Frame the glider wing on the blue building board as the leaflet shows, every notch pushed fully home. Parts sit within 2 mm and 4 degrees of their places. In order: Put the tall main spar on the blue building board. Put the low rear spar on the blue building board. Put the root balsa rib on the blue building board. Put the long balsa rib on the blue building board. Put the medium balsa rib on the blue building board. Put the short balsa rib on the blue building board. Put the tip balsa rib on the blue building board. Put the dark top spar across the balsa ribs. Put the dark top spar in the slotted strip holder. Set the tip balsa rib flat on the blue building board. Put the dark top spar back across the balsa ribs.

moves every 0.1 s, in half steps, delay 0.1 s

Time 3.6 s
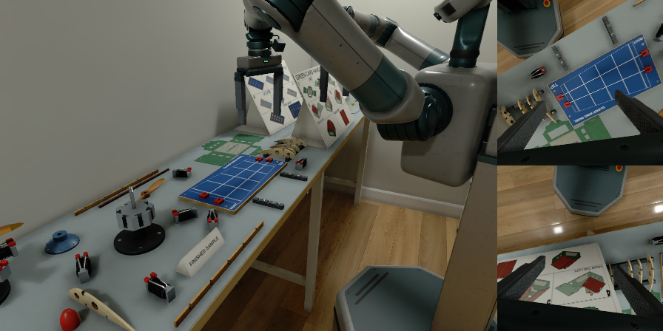C523 R578563543500600500425500434128e639509601 L508562477500600500425500434128e517486393

hold
L502500501
R504500501 L501500498500500500460
R513498510 L500502483500498500460
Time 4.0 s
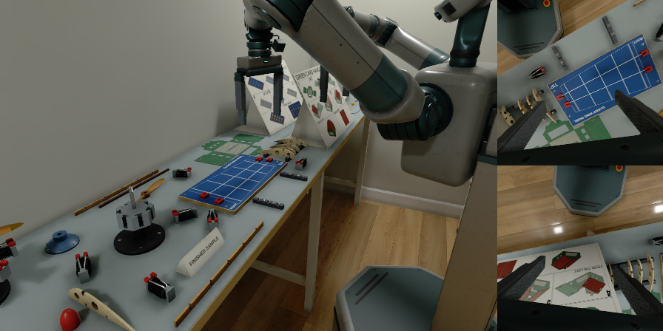C523 R578563543500600500425500434128e639509601 L508563477500600500425500434126e517486393

R526498519 L496504462500494500460
R543498537 L490510430500482500460
R559498549 L484514401500468500460
R567500557 L480518380500448500470
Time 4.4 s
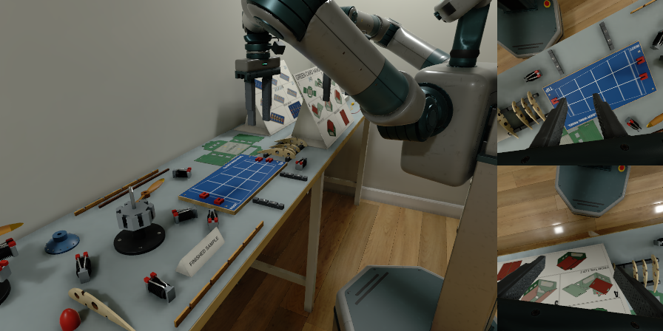C523 R584563548500600500425500434128e646511604 L506564467501600500431501427030e518493383

R567500557e580516533 L480518373499436502500e509614387
R554500545 L480516386499436502500e506616405
R536498532 L485516404497442500500e505604426
R523498520 L486514415497448500500e517570443
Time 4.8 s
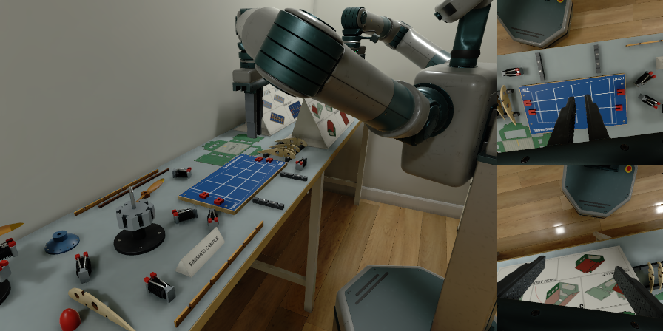C523 R593563557500600500425500434128e658513609 L503567448500600502461502408018e519513364

R515500514 L488514416496448499500e545522443
L485512409497446500500e577476440
L485512399497442500500e595454439
L482514387497434500500
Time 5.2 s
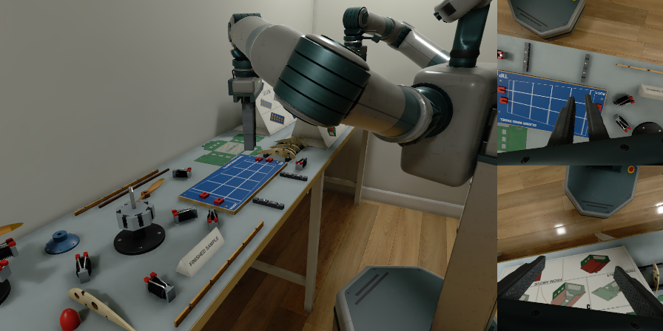C523 R595563558500600500425500434128e660513610 L500570433501600501492501400018e530514354

L479518377497428500500
L477520370499422502500
L478520366499420502500e596484455
R503498500 L478520366499420502500e586494462
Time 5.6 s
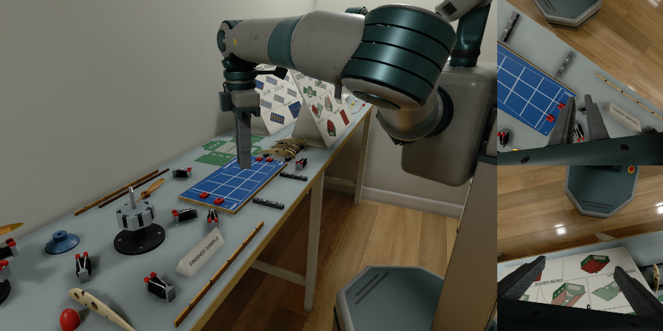C523 R595563558500600500425500434128e660513610 L496574414501600501531501405018e544509346

L478520366497420500500e574494471
L476524368497420500500
L478528369497422500500
L479540374499434502500
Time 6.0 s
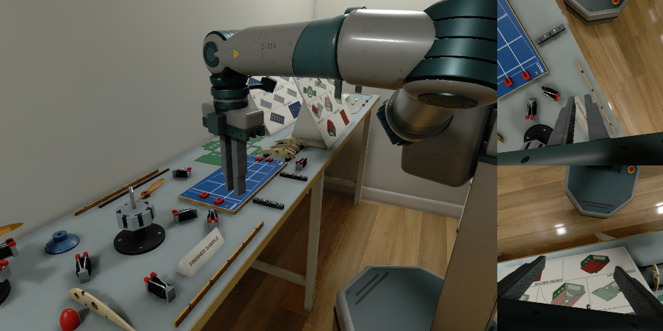C523 R595563558500600500425500434128e660513610 L492579388501600501575500434018e561507340

L480550386499450502500
L485568419499472502500
L493580455497486500500
L498576486
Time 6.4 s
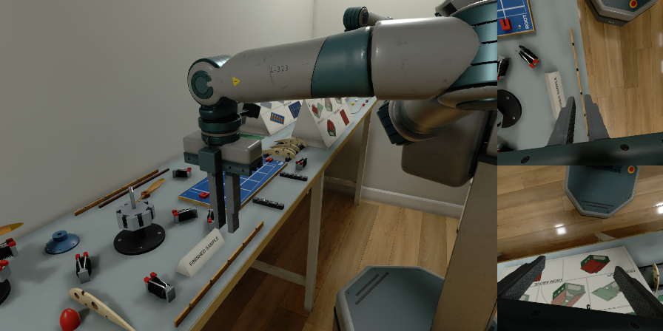C523 R595563558500600500425500434128e660513610 L489590373500600501588500453018e565509338

L501560498
L502536501
L503516500
hold
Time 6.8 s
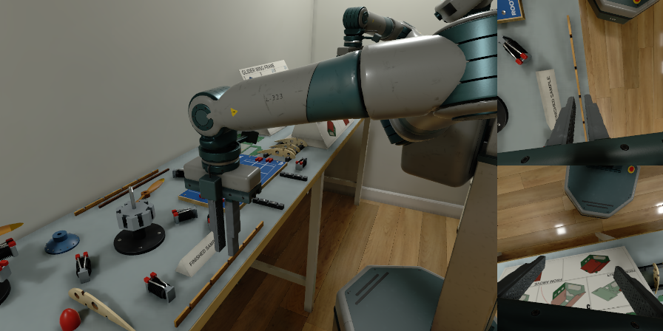C523 R595563558500600500425500434128e660513610 L489598372501600500589499453018e564511337

hold
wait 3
R504498501 L504494501e501508496
Le502504497
R506498499
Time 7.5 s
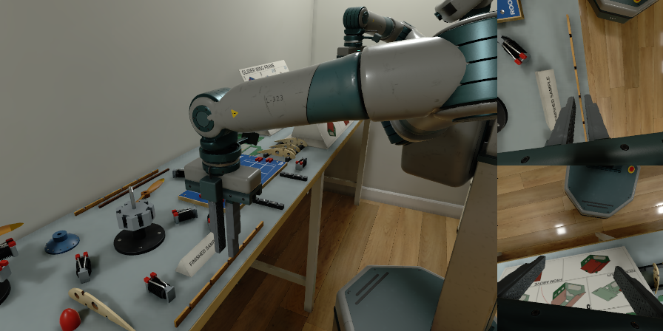C523 R595563558500600500425500434128e660513610 L489598372500600500588500453018e564511337

hold
R503498500
hold
L503500500
L503508500
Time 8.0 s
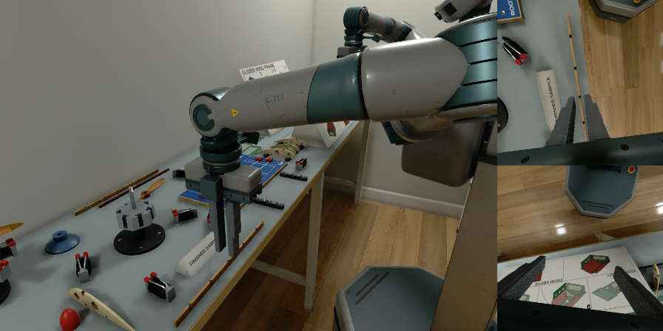C523 R595563558500600500425500434128e660513610 L489598372500600500588500453018e564512337

L502520501
L502532501
L502540501502502501500
L500536500
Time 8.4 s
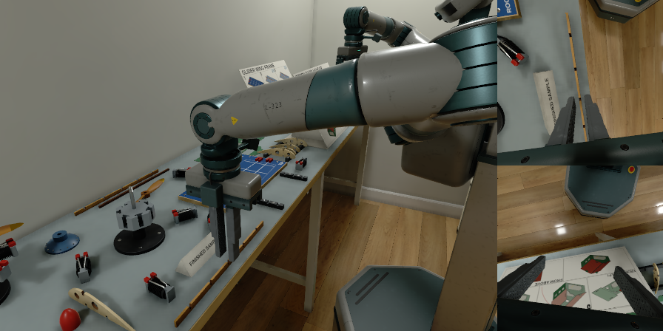C523 R595563558500600500425500434128e660513610 L489603373500600500588500453018e563513337

L501528498
L503516500499500502500
hold
hold
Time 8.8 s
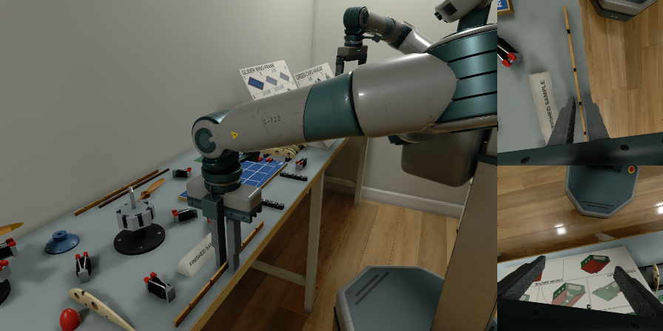C523 R595563558500600500425500434128e660513610 L489607373500600500588500453018e562514337

L501498498500500500482
hold
hold
hold
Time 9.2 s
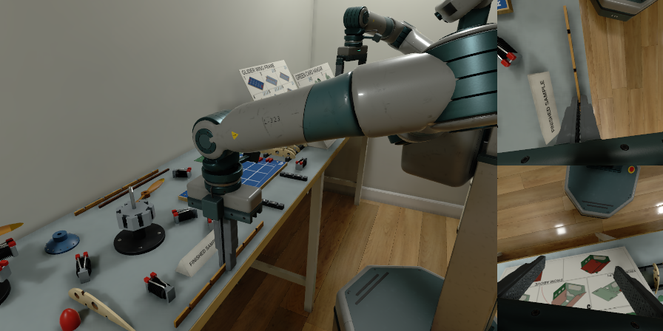C523 R595563558500600500425500434128e660513610 L489607372500600500588500453003e562514337

L502496501
L502488501
L503474500
L503452500
L503434502e512486501
L506428522e506484505
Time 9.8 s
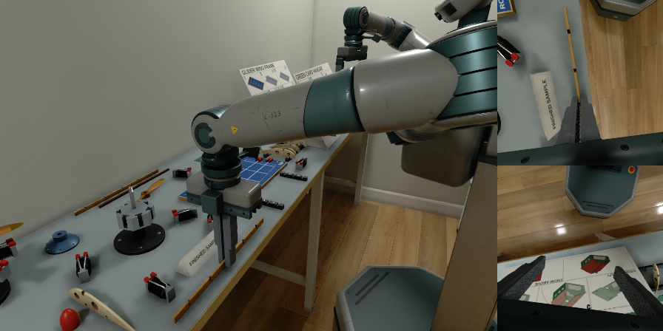C523 R595563558500600500425500434128e660513610 L489604372500600500588500453004e563513337

L508436546e494484508
L512454581e476484515
L513470607e457488521
L515484624e442494524
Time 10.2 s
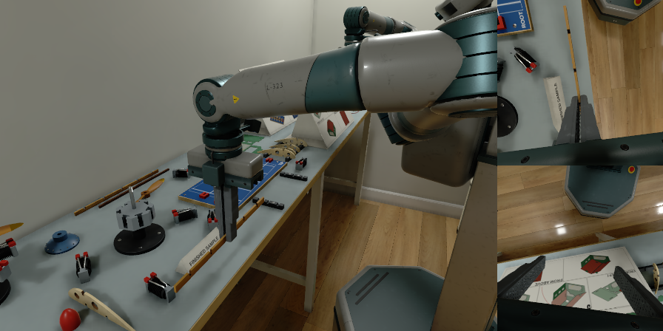C523 R595563558500600500425500434128e660513610 L489593379499600500588500453004e563510338

L516492629e432500527
L518498630e426508529
L518502630e416514535
L518502630e409524539
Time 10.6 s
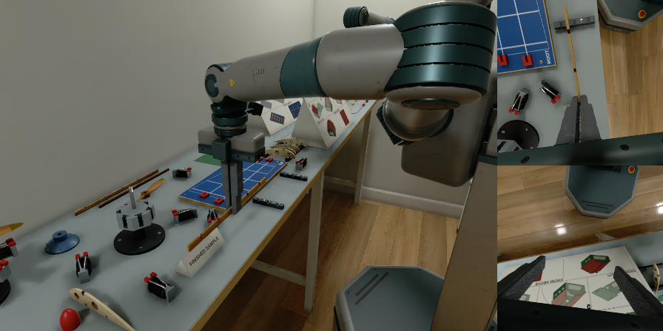C523 R595563558500600500425500434128e660513610 L491591401500600499588500453004e552509343

L518502630
L516502632
L516504629
L516504616
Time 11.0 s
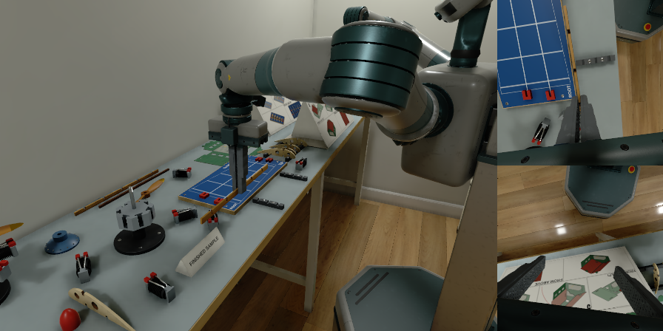C523 R595563558500600500425500434128e660513610 L494592426500600499588500453004e531516353

L513504602
L511502588
L509502572e419604555
L509504552e441582546
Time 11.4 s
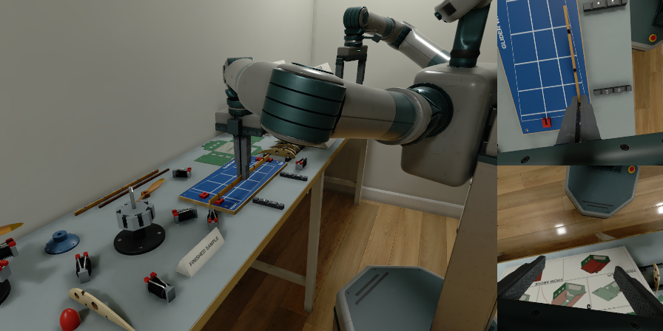C523 R595563558500600500425500434128e660513610 L496592442500600500588500452004e518527360

L507504538e467526530
L506502532e483474530
L506502532e494438525
L506502535e496424532
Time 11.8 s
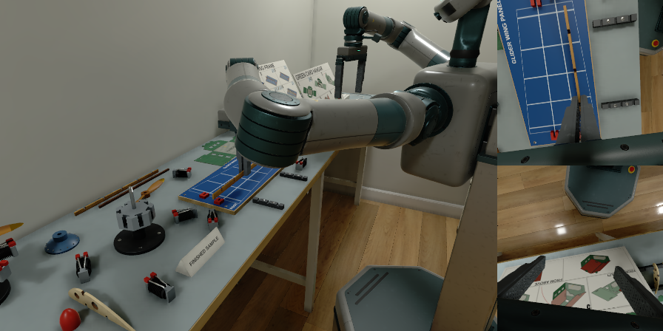C523 R595563558500600500425500434128e660513610 L497593451500600500588500453004e510531368

L506502535e498424533
L507506538e496426542
L507516548
L508526553
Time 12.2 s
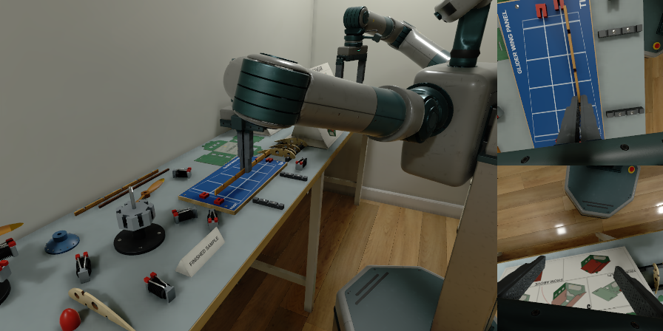C523 R595563558500600500425500434128e660513610 L497595457500600499588500453004e509517375

L507530540
L504528521
hold
hold
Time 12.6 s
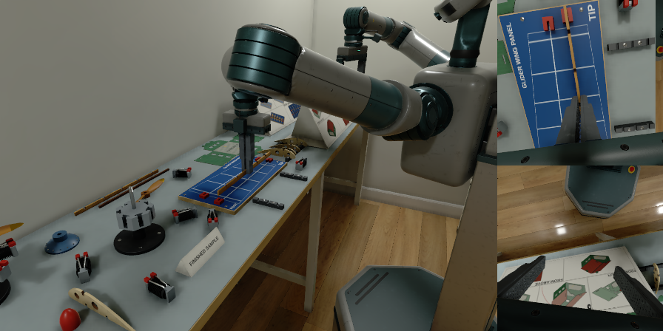C523 R595563559500600500425500434128e660513610 L498600463500600500588500453004e507513381

hold
L503498500
hold
L503500500
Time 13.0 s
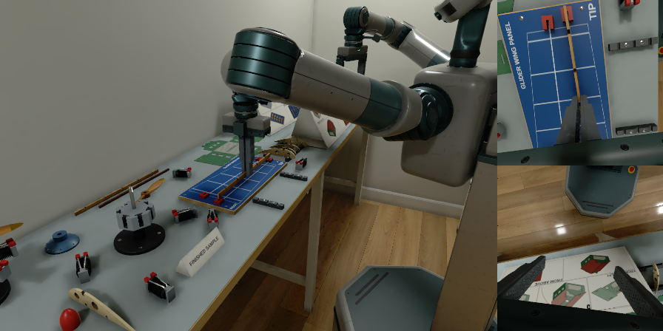C523 R595563558500600500425500434128e660513610 L498600463500600500588500453004e507514381

L503502500500502500500
L503506500
L503506500
L503508500
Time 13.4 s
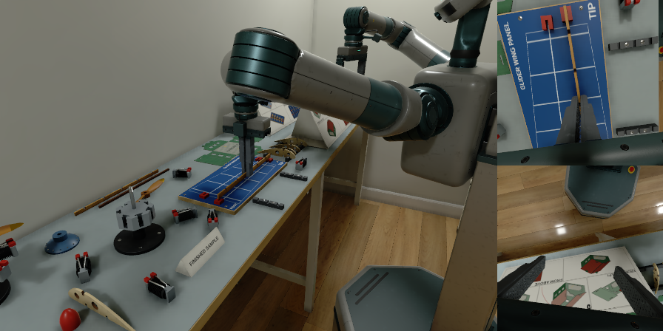C523 R595563558500600500425500434128e660513610 L498601463500600500588500452004e507514381

L503508500
L503508500
L503508500
L503510500
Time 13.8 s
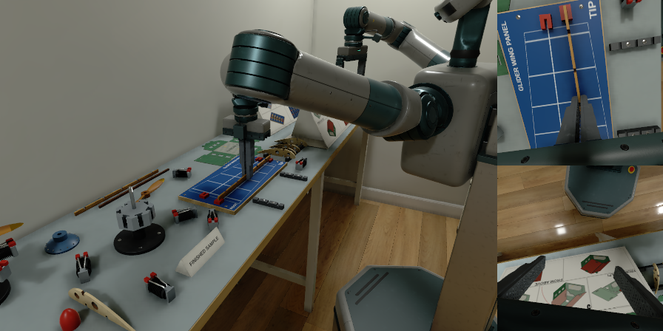C523 R595563558500600500425500434128e660513610 L498603463500600501588500452004e507515381

L503510500
L503508500
L503506500
hold
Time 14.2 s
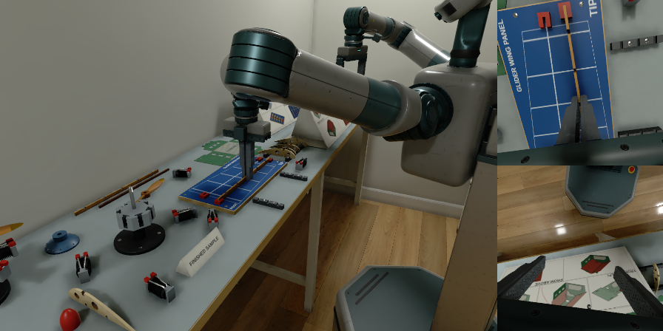C523 R595563558500600500425500434128e660513610 L498604463499600499588500452004e506514382

hold
L503502500
L503498500501500498514
hold
hold
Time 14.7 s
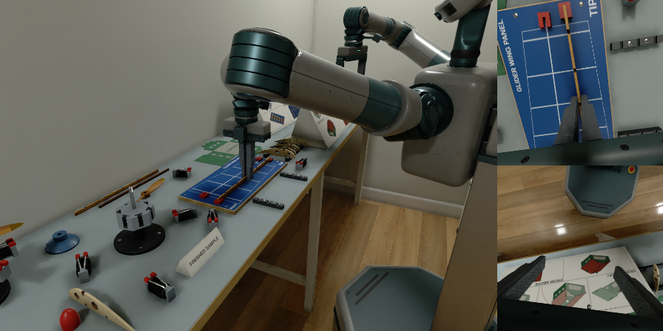C523 R595563558500600500425500434128e660513610 L498604463500600500588500452018e506514382

hold
L503492500500500500495
L503478500
L498460499
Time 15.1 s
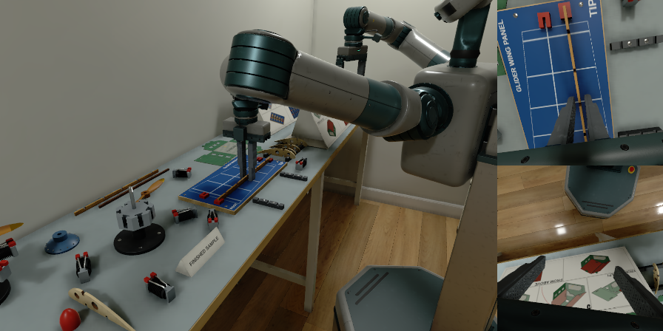C523 R595563558500600500425500434128e660513610 L498604463500600500588500452013e506514381

L485444494
L466440485500500503500
L432448474502500504500e509518472
L403462463504500508500
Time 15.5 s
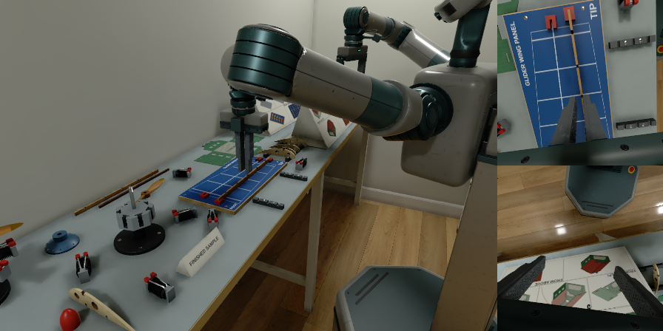C523 R595563558500600500425500434128e660513610 L495596462500600500588500452013e508513380

L382478454506500509500
L374486451506500512500
L373492450505500514500
L370494450504500515500
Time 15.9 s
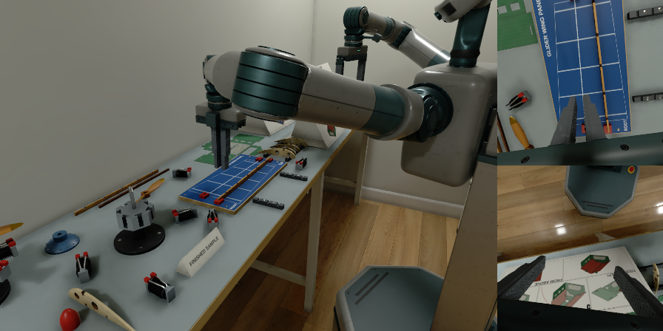C523 R595563558500600500425500434128e660513610 L477591456496600504588506452013e509521373

L370496450504500515500
L370496450505500516500
L370496450506500515500
L370494450506500515500
